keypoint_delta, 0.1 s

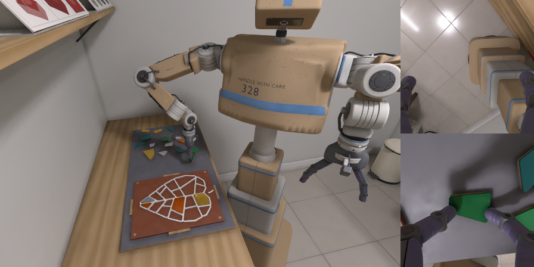R -70 714 871, 0 100 -1, 2 1 100, 36, tips 0 -22 147, 0 30 147. L 356 469 424, 0 100 0, -87 0 49, 126, tips 0 75 146, 0 -74 147. Base. Camera 753, -2 55 84, 100 3 0

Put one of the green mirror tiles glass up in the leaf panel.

R500502501501499517500499486t500512495i500482495 L500500500500500500500500500 B500500500
